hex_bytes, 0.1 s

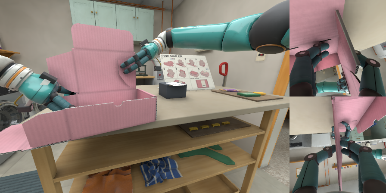R -74 -3 397, -77 52 -37, 40 -7 -91, 6, tips 0 -9 141, 12 12 144, -12 16 143. L -196 119 325, 60 63 49, -39 -31 87, 46, tips 0 33 145, 12 -29 145, -12 -31 147. Base. Head -13 15. Camera 152, 0 25 97, 100 0 0

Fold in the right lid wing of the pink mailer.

800800800800800800FFE8007BC82480082E8198008368088008008008008008007D5800800800800800800800800800800800800800800
